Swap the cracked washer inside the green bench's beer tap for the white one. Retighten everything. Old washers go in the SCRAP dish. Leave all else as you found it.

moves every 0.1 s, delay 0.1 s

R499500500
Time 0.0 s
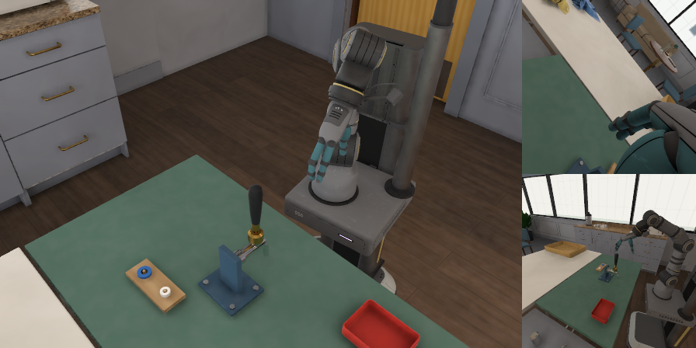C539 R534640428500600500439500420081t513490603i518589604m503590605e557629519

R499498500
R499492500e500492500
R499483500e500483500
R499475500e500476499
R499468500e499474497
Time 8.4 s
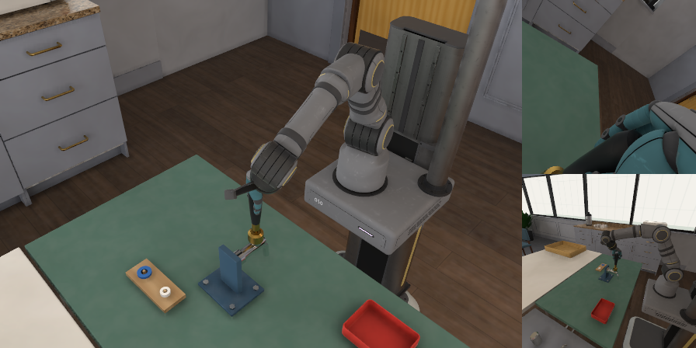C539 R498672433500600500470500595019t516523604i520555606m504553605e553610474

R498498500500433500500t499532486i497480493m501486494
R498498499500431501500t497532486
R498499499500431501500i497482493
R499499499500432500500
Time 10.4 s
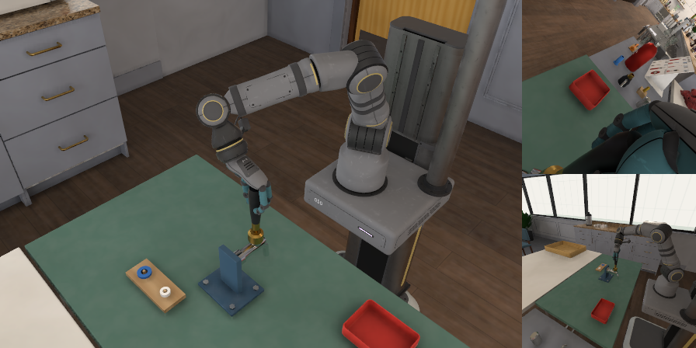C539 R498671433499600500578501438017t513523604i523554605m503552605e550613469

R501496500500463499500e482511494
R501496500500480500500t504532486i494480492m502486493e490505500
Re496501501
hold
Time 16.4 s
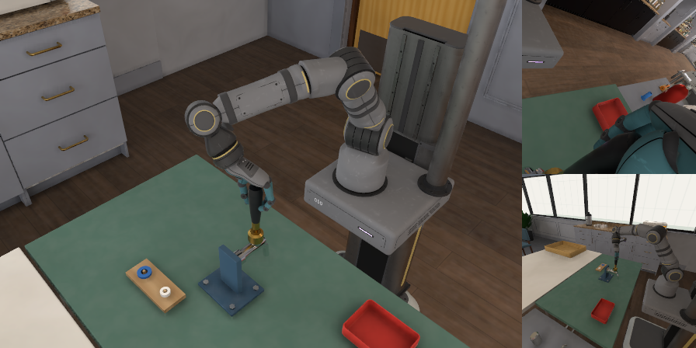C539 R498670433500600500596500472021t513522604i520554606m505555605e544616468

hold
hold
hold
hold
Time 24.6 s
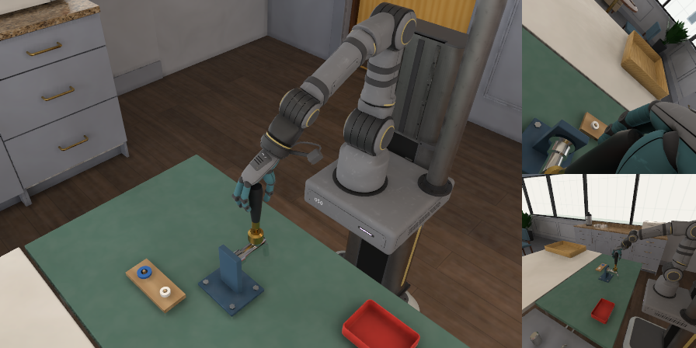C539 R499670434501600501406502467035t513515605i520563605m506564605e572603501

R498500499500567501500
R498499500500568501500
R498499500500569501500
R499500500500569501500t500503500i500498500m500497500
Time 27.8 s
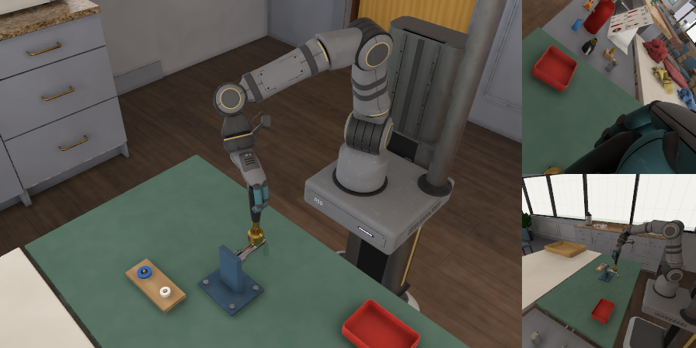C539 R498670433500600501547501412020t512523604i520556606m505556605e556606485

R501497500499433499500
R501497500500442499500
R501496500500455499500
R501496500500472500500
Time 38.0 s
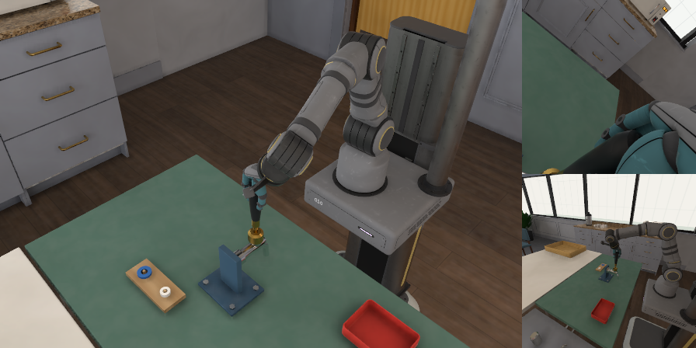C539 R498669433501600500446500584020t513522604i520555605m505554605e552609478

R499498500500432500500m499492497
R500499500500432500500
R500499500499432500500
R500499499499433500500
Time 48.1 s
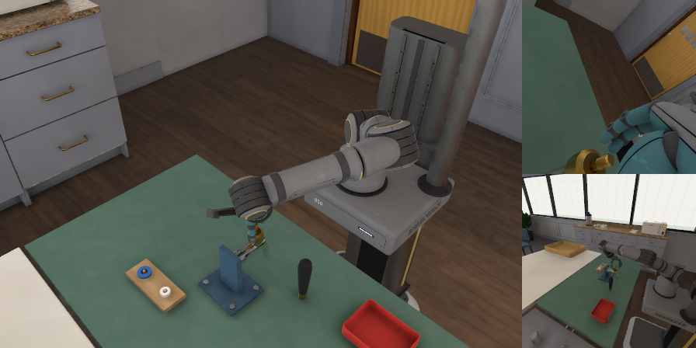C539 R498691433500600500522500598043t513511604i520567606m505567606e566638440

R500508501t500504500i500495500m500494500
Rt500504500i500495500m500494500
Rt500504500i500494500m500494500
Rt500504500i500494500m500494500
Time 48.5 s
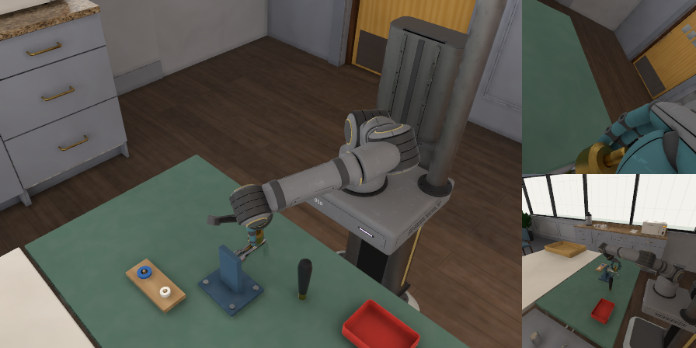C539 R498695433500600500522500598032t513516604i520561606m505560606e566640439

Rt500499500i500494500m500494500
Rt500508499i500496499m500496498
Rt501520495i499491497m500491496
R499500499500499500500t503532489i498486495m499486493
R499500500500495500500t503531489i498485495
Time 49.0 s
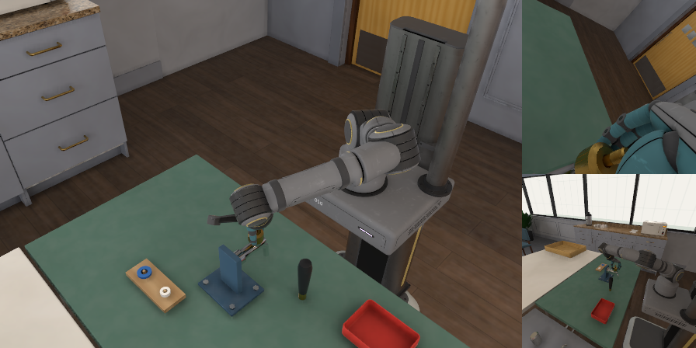C539 R498695433500600500521500598027t513518604i520558605m505557605e566640439

R499499500500486500500t504531488i498483494m499484493
R499499501500473500500
R499499501500458500500
R499499501500445500500i498482495e541475519
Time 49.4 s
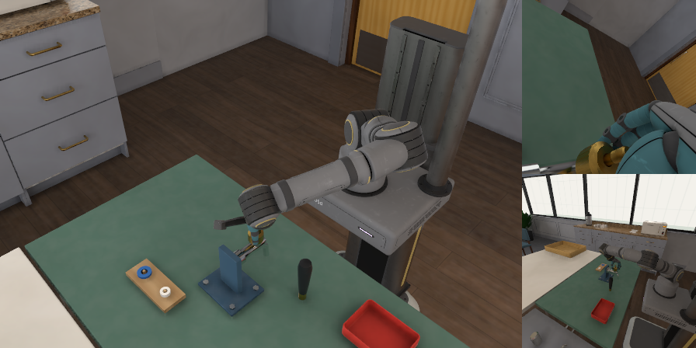C539 R498695433500600500501500600026t513519604i520558605m504557605e570639440

R498499500500439500500
R498498500500436500500
R498498500500436500500
R498498500500436501500e516458550
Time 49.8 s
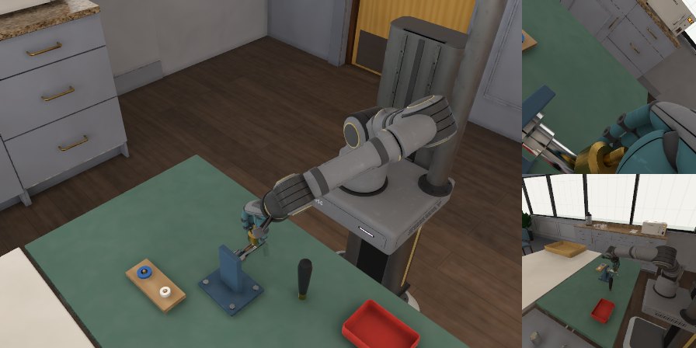C539 R498694434501600500434501575026t513519604i520558606m504557605e584629448

R498498499500436501500
R498498499500436501500
R499498499500435500500
R499498499499439500500
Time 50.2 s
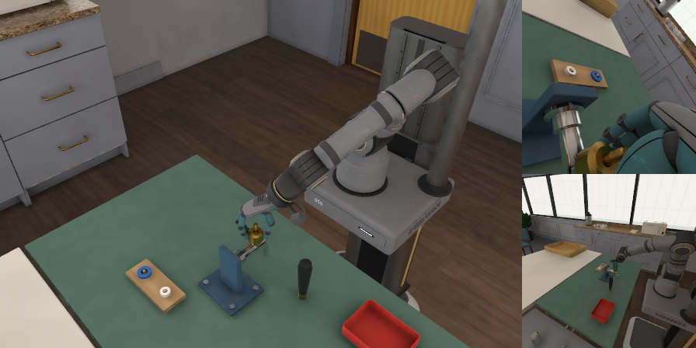C539 R498694434500600500400500508026t514519604i520558606m504557605e586614466

R499498499499449500500t501531488
R499499499499459500500
R500499499500466500500
R500499500501468500500
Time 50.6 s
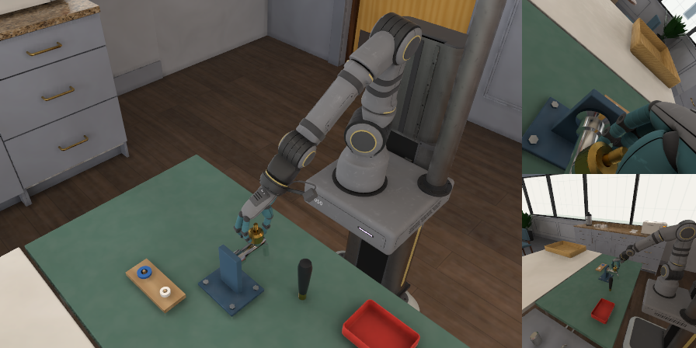C539 R498694433501600499414500450026t513519604i520558606m504557605e572604488

R500499500501468500500
R500499500500468500500
R500499500499467501500
R500498500499464500500
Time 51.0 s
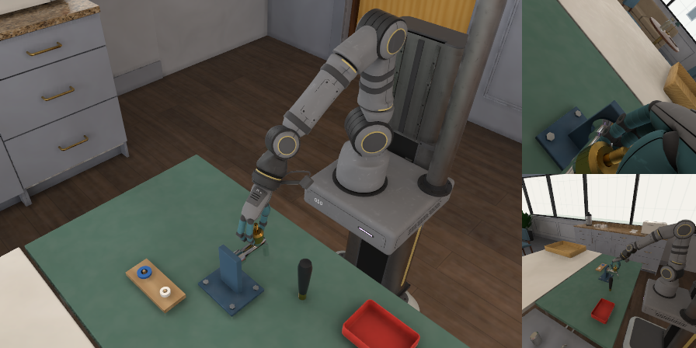C539 R498694433501600501438501421026t513519604i520558606m504557605e565604493

R500498500499454500500
R500498499500444500500
R500498500499438500500e450511502
R500498500499436500500
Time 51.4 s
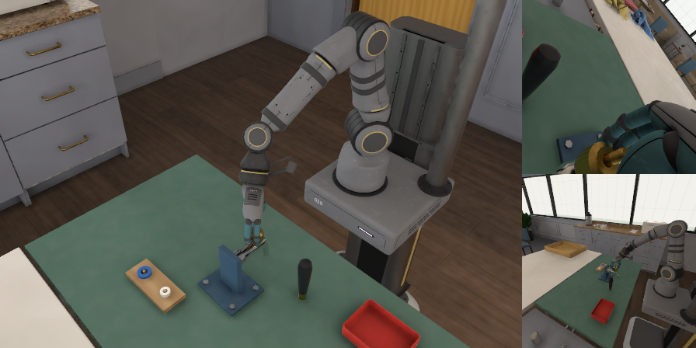C539 R498694433500600501500501400026t512519604i520558606m504557605e552606493

R500499500499436500500
R500499500500435500500
R500498500500436500500
R500498501500436500500
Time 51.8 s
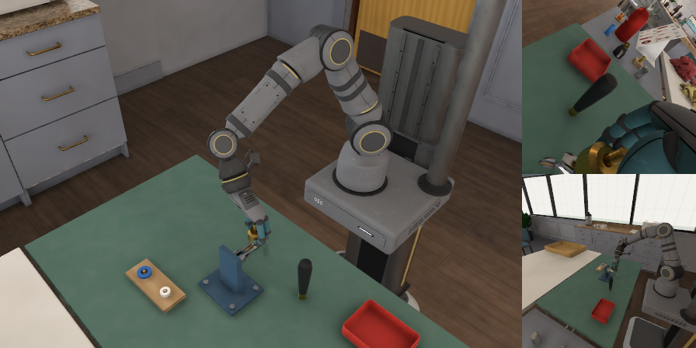C539 R498694433500600500571500429026t512519604i520558606m504557605e534614492

R500497501500436500500i497482494m501485494
R500497501500439500500
R500497501500449500500
R500496501500463500500
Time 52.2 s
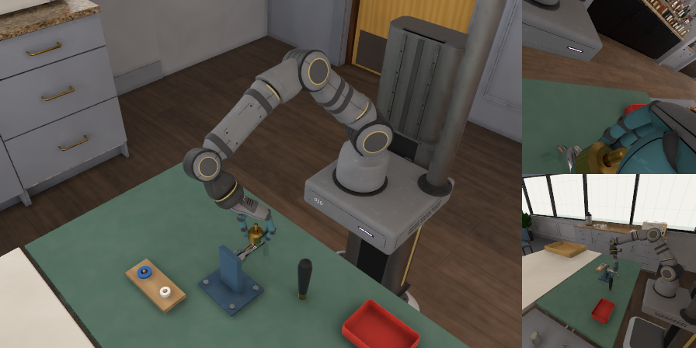C539 R498694433500600500599500488026t512519604i520558606m505557606e525621486

R500497501500479500500
hold
hold
hold
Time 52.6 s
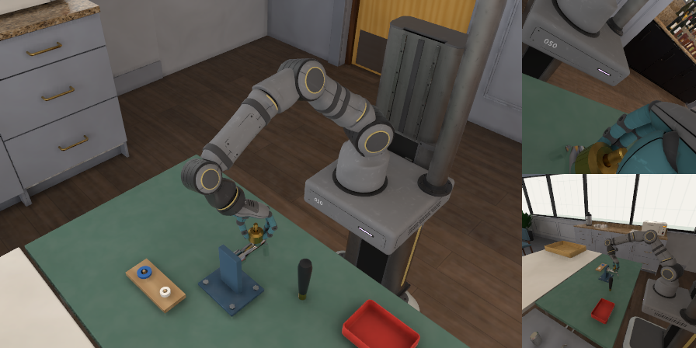C539 R498694433501600500599499513026t512519604i520558606m505557606e523625482

R500498501500499500500t503528490i498483494m500486494
R500500501500500500500t501513497i499492498m500493498
R500500501500510500500t500499500i500501500m499500500
R499500501500524500500m500501500
R499499501500541500500t500499500i500502500m500502500
R499500500500553500500t501499500i500502500m500502500
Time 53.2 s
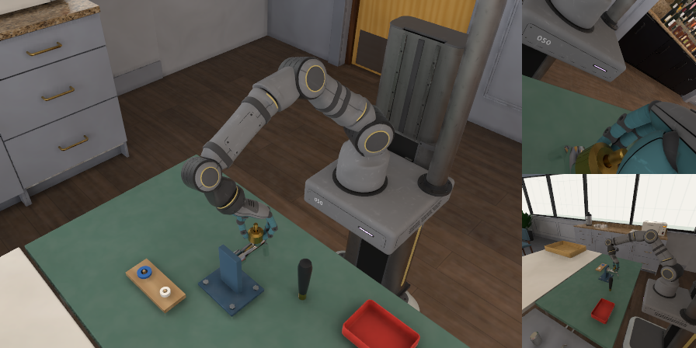C539 R498694433500600500600500503030t511516604i520560606m505559606e523624483

R499499500500561500500t501497500i500504500m500503500
R499499500500564500500t501493500i500509500m500509499
R499499501500565500500t501494500i500507500m500507499
R499500501500564500500t500497500i500504499
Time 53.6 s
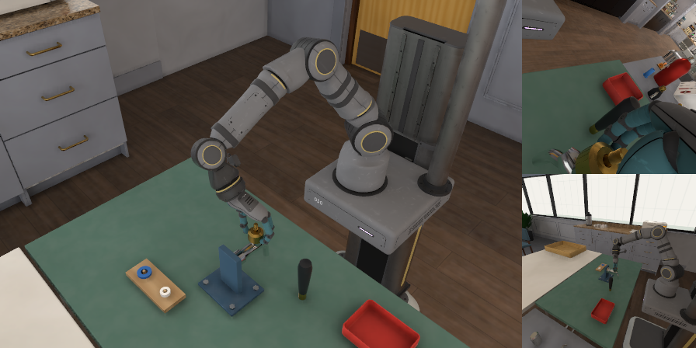C539 R498694433500600500573500432041t512512604i520566606m505565606e535613492

R499500501500564500500
R499500501500564500500
R499499500500564500500
R499500501500562500500
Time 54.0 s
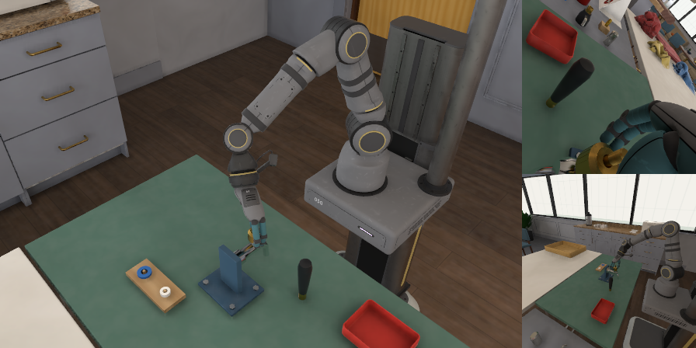C539 R498694433500600501513501401045t512511604i520568605m505568605e548606494

R499500501499554500500
R499500501499545500500
R499499500500538500500
R499499499500535500500e520500494
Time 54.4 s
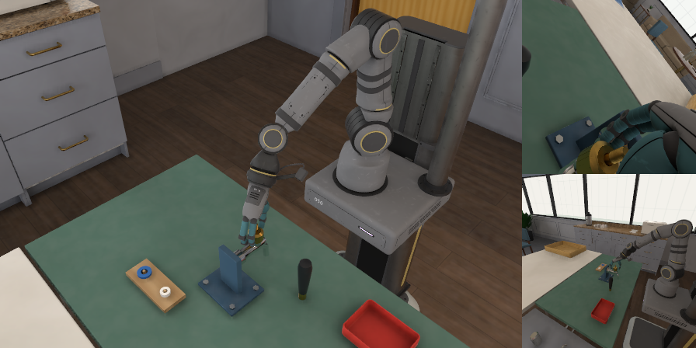C539 R498694434501600500448501414045t512511604i520568605m505568605e563603493

R499498498500534501500
R499498499499534501500
R500499499499534500500e532507468
R500500500500540500500
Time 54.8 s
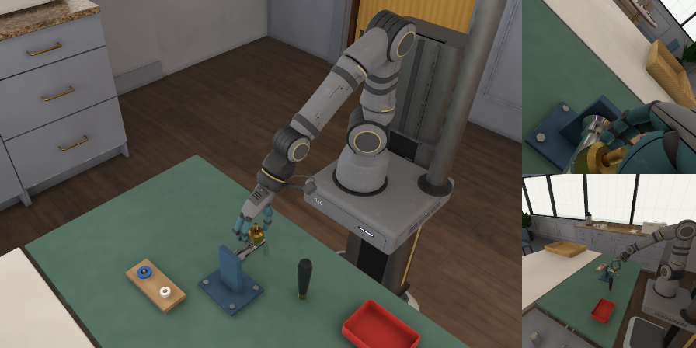C539 R498693433500600500418500443045t512511604i520568605m505568605e570604490

R500502500500550499500
R500503500500558499500
R500503500500563499500
R500502500500564500500
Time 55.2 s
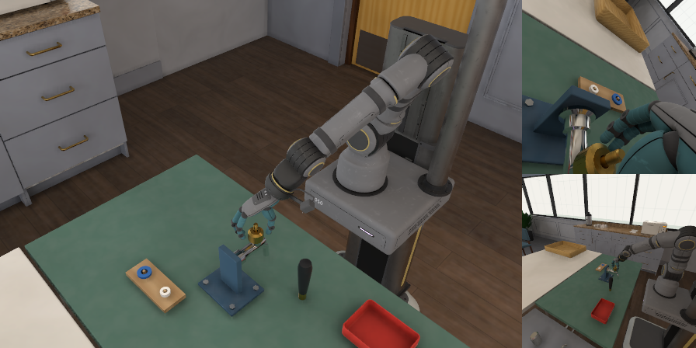C539 R498693434500600500400500495045t512511604i520568605m505568605e586612470

R500501500500564500500
R500501500500564500500
R500501500501564500500
R500501500501565499500t500506500i500495500m500495500
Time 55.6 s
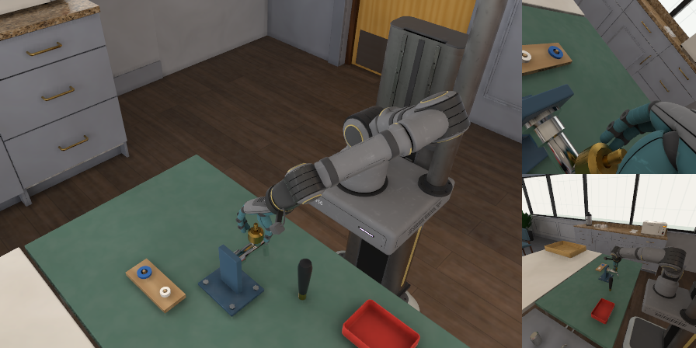C539 R498694433500600499425500566045t512511604i520568605m505568605e590630449

R500500501500565499500
R500500501500559499500t500506500m500495500
R500499501500548500500t500504500i500496500m500495500
R500499501500532500500t500504500i500496500m500495500
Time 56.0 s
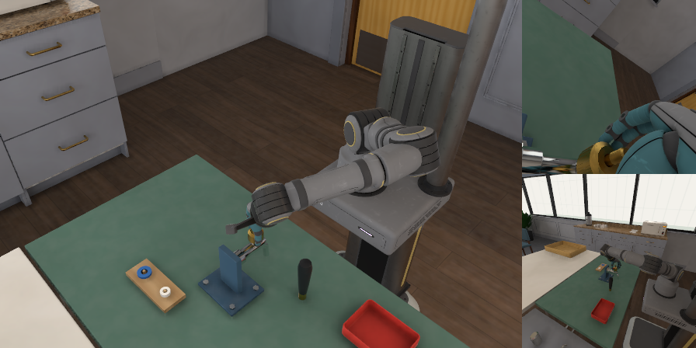C539 R498694433500600500492500600035t512516604i520564605m505563605e575642438

Rt500499500i500496500m500495500
R500499501500499499500i500496500m500499500
R500499501500485499500t501500500i500501501
R500499500500469500500t501508499i500498500m500497499e525488506
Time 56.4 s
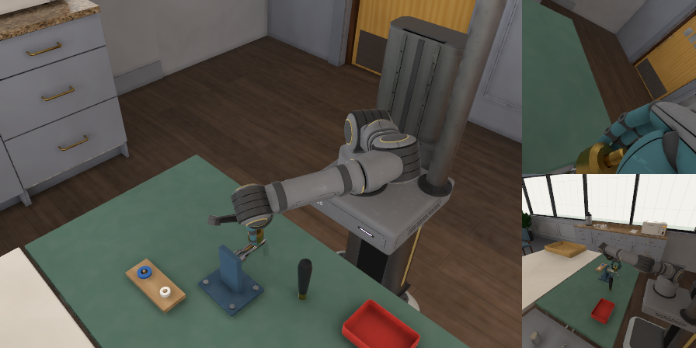C539 R498694433500600500519500598032t512516605i520560605m505560606e568644437

R499499500499453500500t501514498i499496499m500494498
R499499500500442500500i499495499m500494498
R499499501500437500500t500510498m500494498
R499499501500436501500i500495499
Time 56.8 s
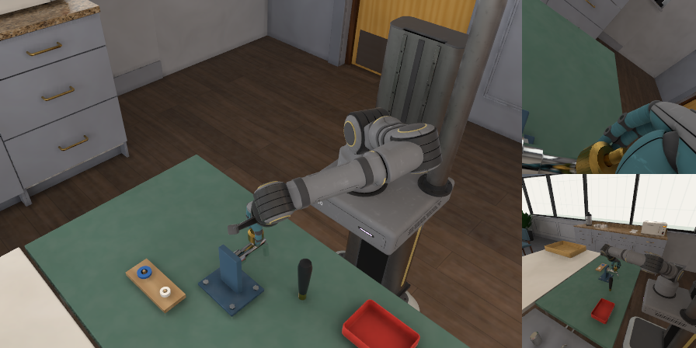C539 R498694433501600500471501596029t513519605i519560605m505559605e580639441

R499498501500436501500
R499498500500436501500t500511497
R498498500500436501500t500513497i499494499m500493498
R498498500500436500500t500514496i499493498
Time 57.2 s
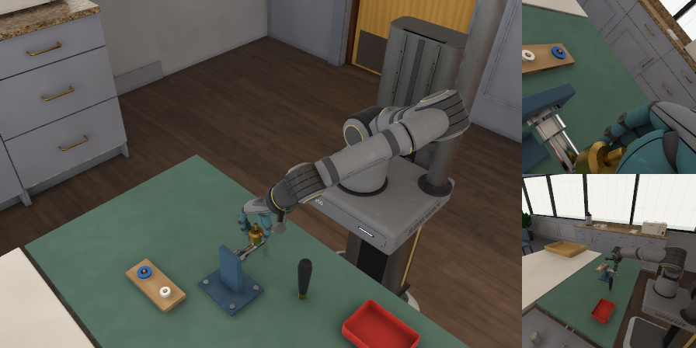C539 R498694434501600500408501539029t513519604i520560605m505559605e592622458

R498498500500436501500t500515496m500492497
R498498499500441501500
R499498499499450501500
R499499499499458500500
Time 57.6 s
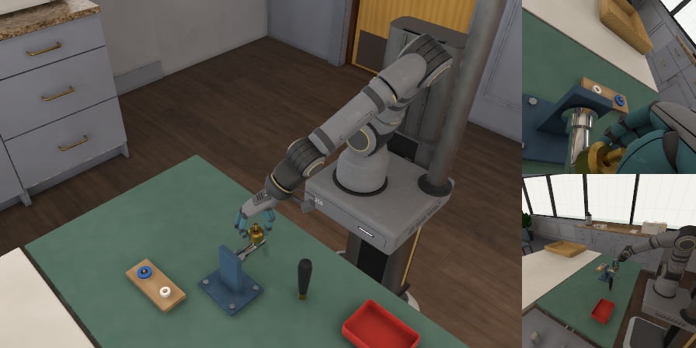C539 R498694434500600500403500474028t514519604i520560605m505559605e582608477

R499500500500463500500
R499500500501464500500
R499500500501464500500
R499499499500463500500t499512497i500494499m500494498
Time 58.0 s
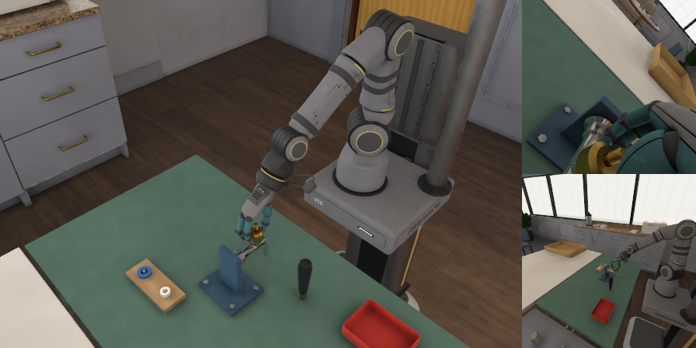C539 R498694433501600500430501429028t513519604i520560605m505559605e566603493

R499499499500458501500t499509498i500495499m500495498
R500499499499449501500
R500499499499441501500e455508504
R500499500499437500500m500495499
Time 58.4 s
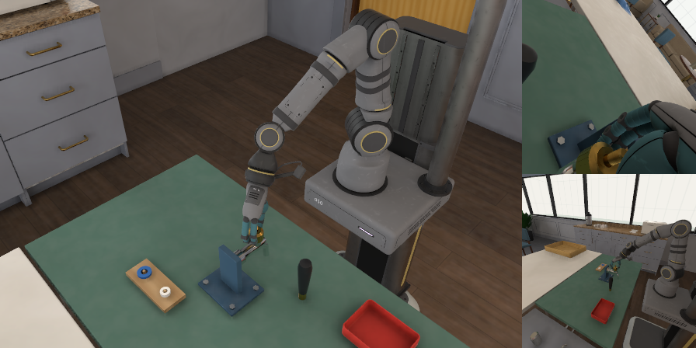C539 R498694433501600501467501406029t512518604i520560605m505559605e559604493

R500499500500436500500
R500499500500436500500t500513498m500495499
R500499500500436500500t501515497i499495499m500494498
R500499501500436500500t501516496i499494499m500493498
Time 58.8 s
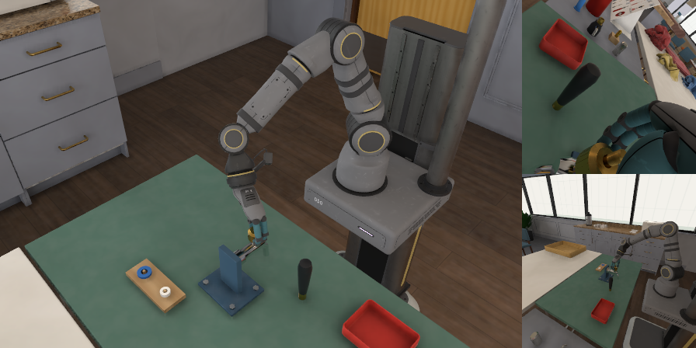C539 R498693433500600500550500414028t512518604i520559605m505558605e537612494

R500498500500436500500
R501498500500436500500
R501498500501441500500
R501497501501451500500
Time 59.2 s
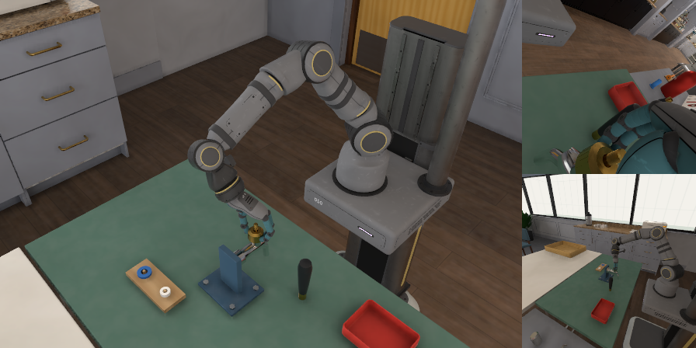C539 R498693433500600499593499464028t512519604i520560605m505559605e526619489

R500497501501465500500
R500497501500481500500
hold
hold
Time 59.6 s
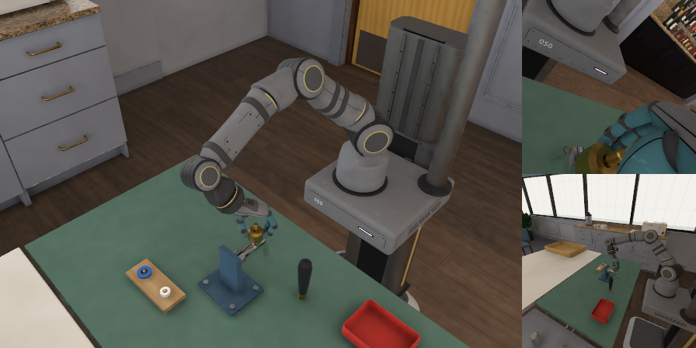C539 R498693433501600500599499511028t512519604i520560605m505559605e522625483

hold
R501499501500499501500t501512497i500495499m500494498
R501501501500500501500t500505499i500498499m500498499
R500501501500510500500t500499500i500501500m500501500
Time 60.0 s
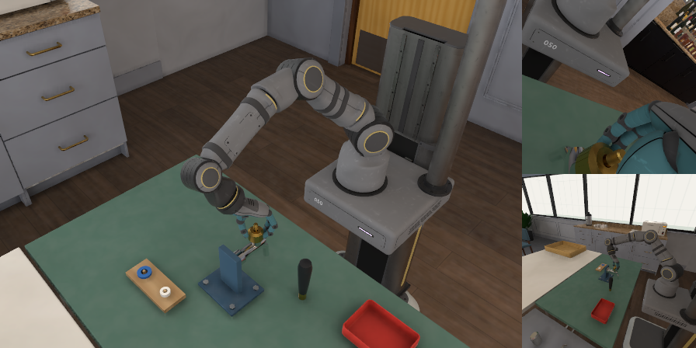C539 R498693433500600500599500513028t512518604i520560605m505559605e522625483

R500500500500523500500t500499500i500502500m500502500
R500500500500540500500t500499500i500503500m500502500
R500500500500553500500t501499500i500503500m500502500
R499500501500561500500t501496500i500505500m500506500
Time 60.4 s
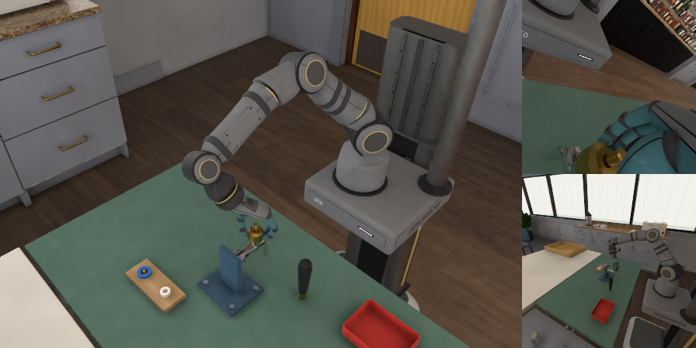C539 R498693433500600500596500474034t512516604i520562605m505561605e525620488

R499499500500564500500t501494500i500505500m500507500
R499499500500565500500t501495500
R499499500500565500500t500498500
R499499501499564500500
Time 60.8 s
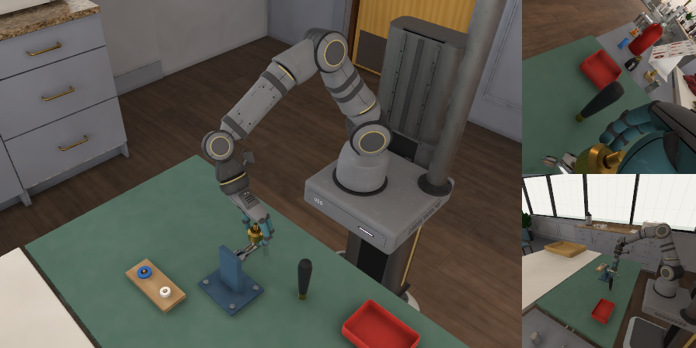C539 R498693433500600501550501413044t513511604i520567605m505568605e539610494

R499500501499564500500
R498500501500564500500
R499500501500563500500
R499499501500555500500
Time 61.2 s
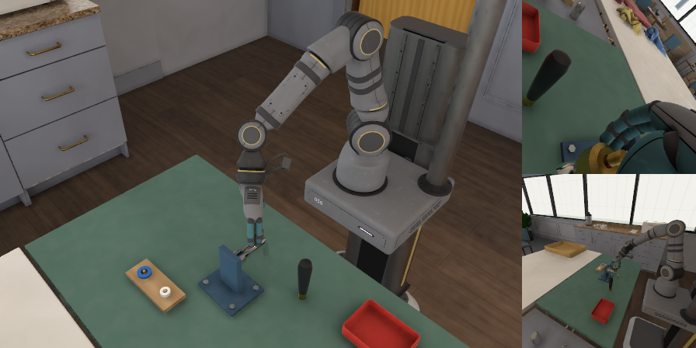C539 R498693433501600501475501403044t513511604i520567605m505568605e557604494

R499500501500547500500
R499499500500542500500
R499499499499539501500e526501488
R499497498499539501500
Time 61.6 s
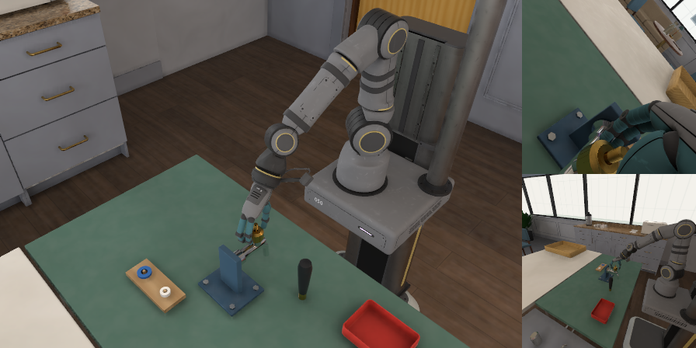C539 R498693434501600501433501426044t513511604i520567605m505568605e565603493

R499499499499539500500
R500501499500543500500
R500502500500551499500
R500503500500559499500
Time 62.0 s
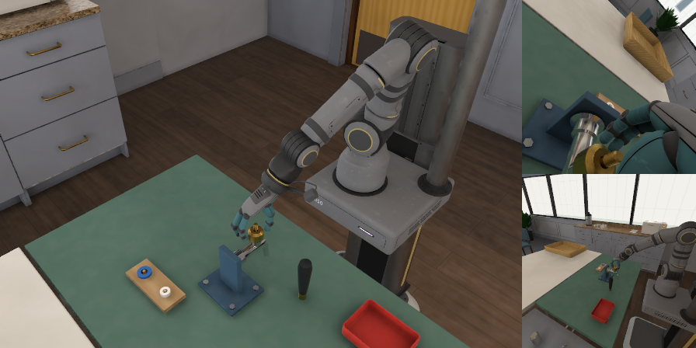C539 R498692433500600500403500474044t513511604i520567605m505568605e583609476

R500503500500563499500
R500502500500565500500
R500502500500565500500
R500501500500564500500
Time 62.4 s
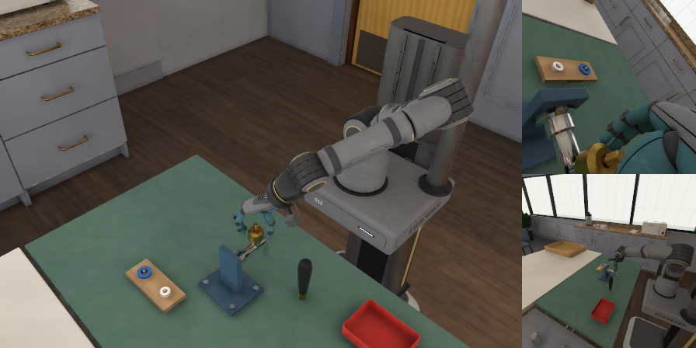C539 R498693433501600500408501540044t513511604i520567605m505568605e593624456

R500501500501564500500
R500500501501564500500t500506500i500495500m500495500
R501501501501565499500
R500500501500560499500m500495500e448512486
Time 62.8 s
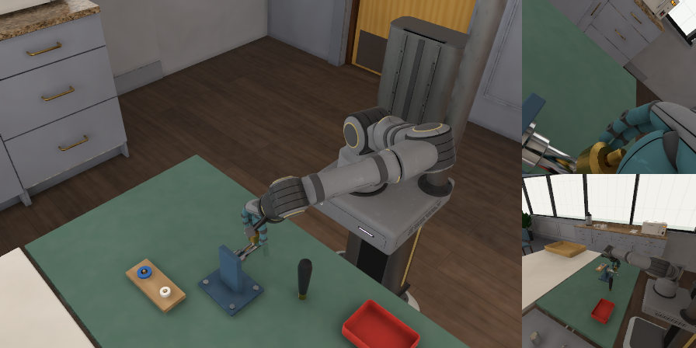C539 R498693433500600500472500596037t513514604i520564605m505565605e581643439

R500500501500549499500t500504500i500496500m500495500e454501495
R500498501500534500500t500504500i500496500m500495500e467493501
R500498501500518500500t500504500m500495500
R500498501499502500500t500499500i500501500m500495500e496491504
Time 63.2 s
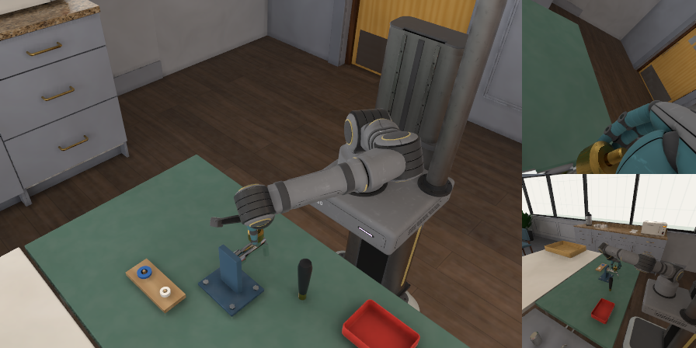C539 R498693433500600501517499598031t512517605i520561605m505560605e569643438

R499499501499486500500t501503499i500499500m500498499e510490505
R499499500499470500500t501510498i499496499m500496498
R499499500500454500500t501513497i499495499m500496498
R499499500500443500500t500510498e547482516
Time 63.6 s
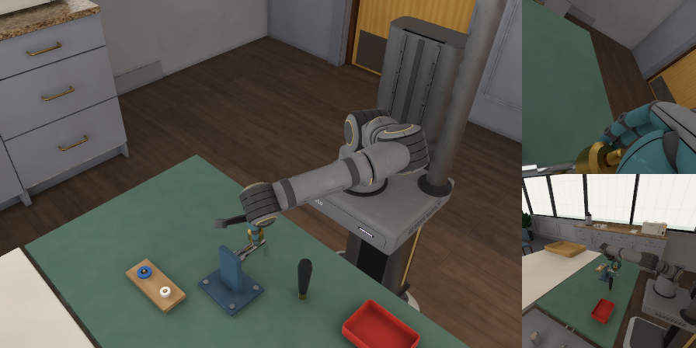C539 R498693433500600500490500600029t513518604i520560605m505559605e574638440

R499498501500438500500t500511498m500495498
R499498501500436501500
R499498500500436501500t500511498i499495499m500494498
R499498500500436501500t500513497i499494499m500493498
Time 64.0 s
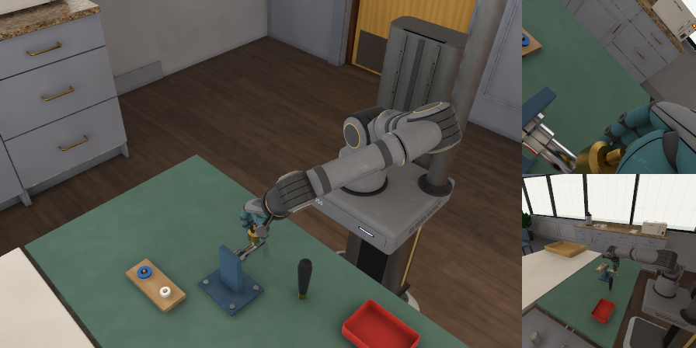C539 R498693434501600499431501572029t513519604i520560605m505559605e587632447

R498498500500436501500t500514497i499493499
R498498500500436501500t500515496m500492497
R498497499500436501500
R498498499500440501500
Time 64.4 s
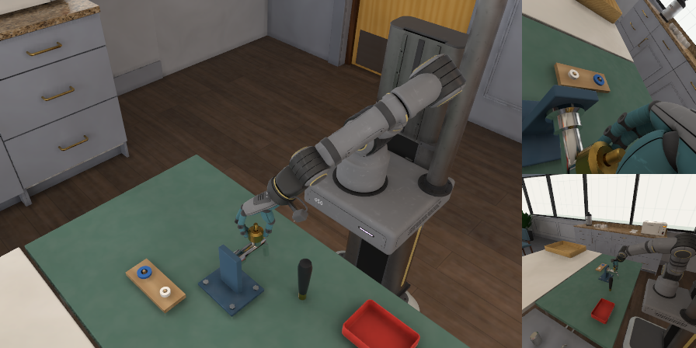C539 R498693434501600500400501504028t513519604i520560605m505559605e589616465

R499498499500448500500
R499499499500457500500
R499500499500462500500
R499500500500464500500
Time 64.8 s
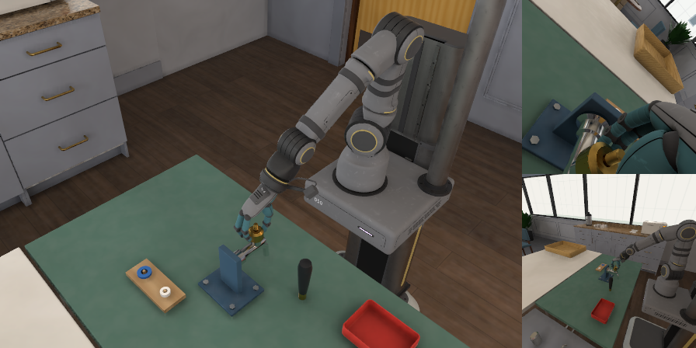C539 R498693433501600500419500441028t512519604i520560605m505559605e570603491

R499500500500464500500
R499499500500463501500
R499499499500460501500
R500499499500451501500
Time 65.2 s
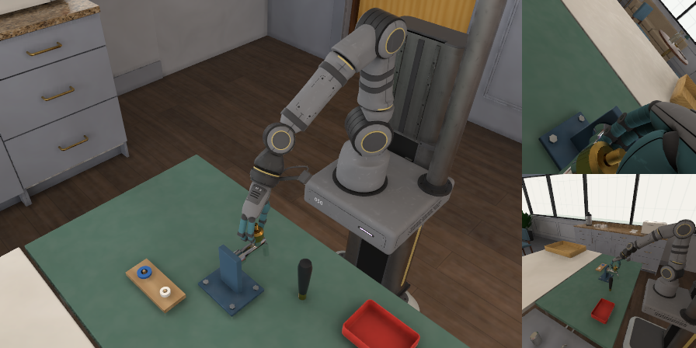C539 R498693433501600500452501412028t512519604i520560605m505559605e563603493

R500499499500443500500
R500499499499437500500
R500499500499436500500
R500499500500435500500e447521498
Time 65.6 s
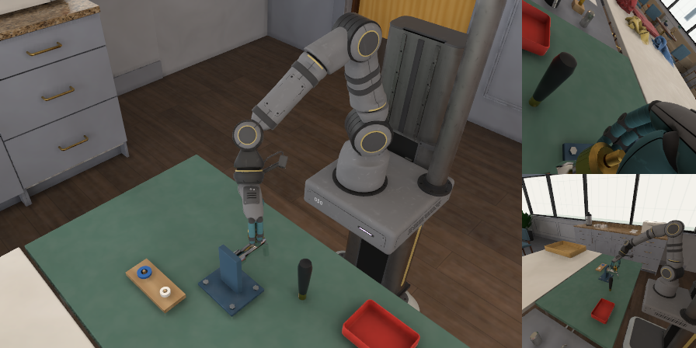C539 R498693433500600500521500402028t512518604i520559605m505559605e547607493

R500499500500435500500
R500498500500435500500
R501498500500435500500
R501498500500436501500
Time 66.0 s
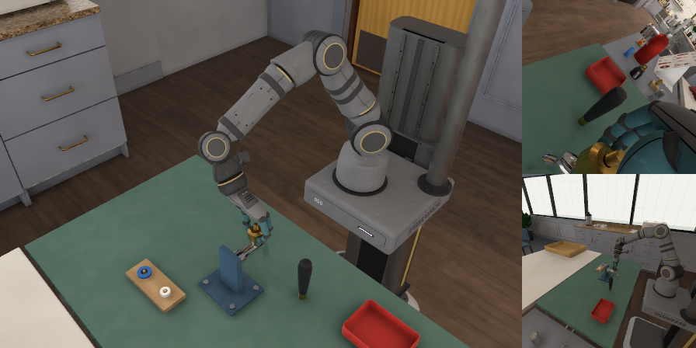C539 R498693433501600500578499438028t512518604i520559605m505559605e534613491

R501497500500440501500
R500497500500450500500
R500497500501463500500
R500497501501479500500
